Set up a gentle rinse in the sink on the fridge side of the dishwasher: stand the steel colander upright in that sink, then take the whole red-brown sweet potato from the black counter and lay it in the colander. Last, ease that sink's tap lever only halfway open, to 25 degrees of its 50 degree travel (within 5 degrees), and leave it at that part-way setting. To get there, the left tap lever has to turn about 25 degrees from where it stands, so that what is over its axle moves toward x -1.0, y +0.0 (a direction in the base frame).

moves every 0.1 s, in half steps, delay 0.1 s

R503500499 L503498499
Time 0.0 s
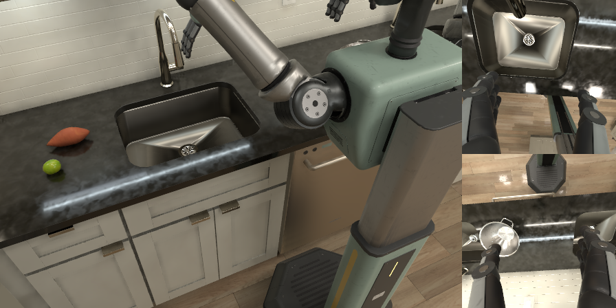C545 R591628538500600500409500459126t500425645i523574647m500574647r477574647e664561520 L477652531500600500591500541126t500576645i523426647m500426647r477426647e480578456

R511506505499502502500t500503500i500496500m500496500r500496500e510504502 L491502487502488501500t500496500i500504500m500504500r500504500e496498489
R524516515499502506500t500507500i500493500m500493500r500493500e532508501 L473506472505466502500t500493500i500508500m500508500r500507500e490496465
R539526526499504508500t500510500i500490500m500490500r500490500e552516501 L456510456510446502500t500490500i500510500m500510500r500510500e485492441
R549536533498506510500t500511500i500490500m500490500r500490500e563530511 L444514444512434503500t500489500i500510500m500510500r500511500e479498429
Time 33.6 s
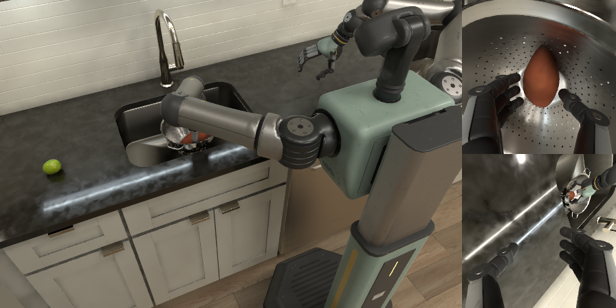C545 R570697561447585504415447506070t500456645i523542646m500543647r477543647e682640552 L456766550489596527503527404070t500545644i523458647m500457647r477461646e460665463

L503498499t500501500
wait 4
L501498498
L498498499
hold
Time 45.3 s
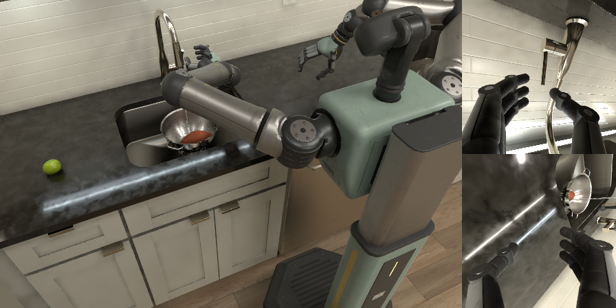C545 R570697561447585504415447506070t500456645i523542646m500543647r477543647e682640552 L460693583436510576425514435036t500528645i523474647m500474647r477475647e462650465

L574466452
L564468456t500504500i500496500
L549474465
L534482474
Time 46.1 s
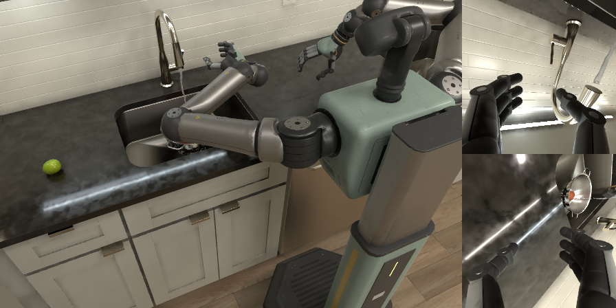C545 R570697561447585504415447506070t500456645i523542646m500543647r477543647e682640552 L480684569435511576426514434055t500537645i523465647m500465647r477464646e459676460

hold
hold
hold
L503498499
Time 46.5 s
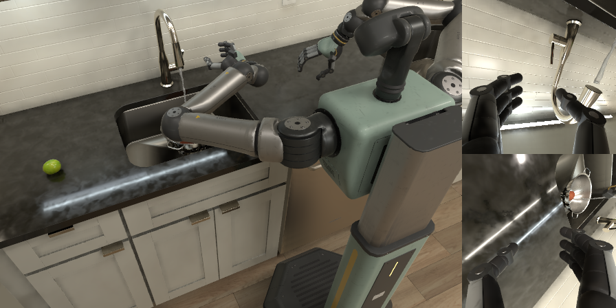C545 R570697561447585504415447506070t500456645i523542646m500543647r477543647e682640552 L480684569435511576426514434055t500537645i523465647m500465647r477464646e459676460

hold
hold
hold
hold
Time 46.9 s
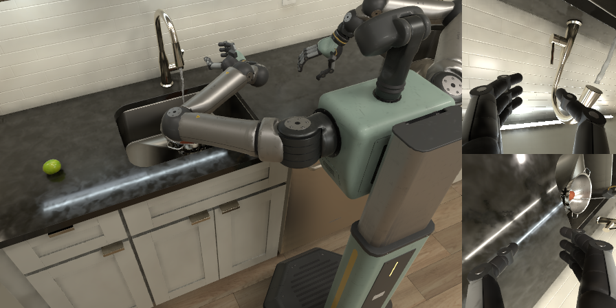C545 R570697561447585504415447506070t500456645i523542646m500543647r477543647e682640552 L480684570435511576426514434055t500537645i523465647m500465647r477464646e459676460

hold
hold
hold
hold
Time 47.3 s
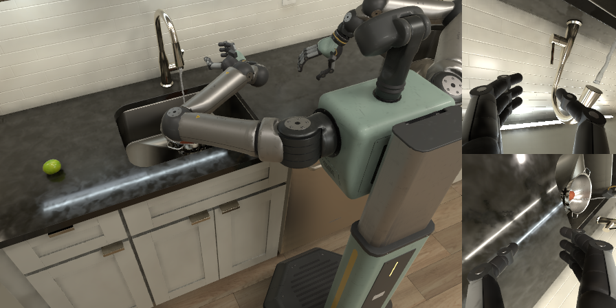C545 R570697561447585504415447506070t500456645i523542646m500543647r477543647e682640552 L480684570435511576426514435055t500537645i523465647m500465647r477464646e459676460

hold
hold
hold
hold
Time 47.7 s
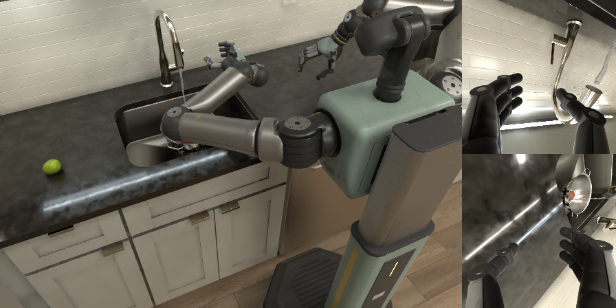C545 R570697561447585504415447506070t500456645i523542646m500543647r477543647e682640552 L480684570435511576426514435055t500537645i523465647m500465647r477464646e459676460

hold
hold
hold
hold
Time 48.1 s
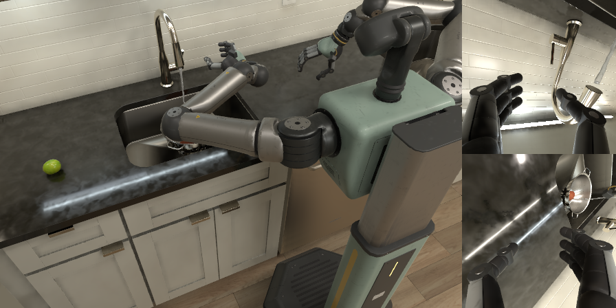C545 R570697561447585504415447506070t500456645i523542646m500543647r477543647e682640552 L480684570435511576426514434055t500537645i523465647m500465647r477464646e459676460

hold
hold
hold
hold
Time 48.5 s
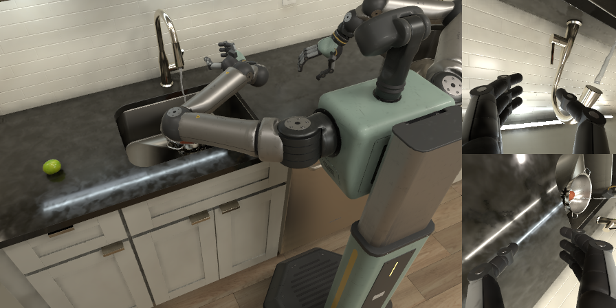C545 R570697561447585504415447506070t500456645i523542646m500543647r477543647e682640552 L480684570435511576426514434055t500537645i523465647m500465647r477464646e459676460

done
